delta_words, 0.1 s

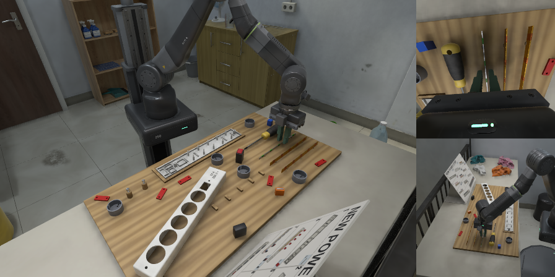R 255 518 718, -1 100 0, 66 1 -75, 14. Base. Camera 556, -2 58 82, 100 3 0

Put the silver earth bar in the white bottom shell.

R down 7 tipaway 0 B500500500
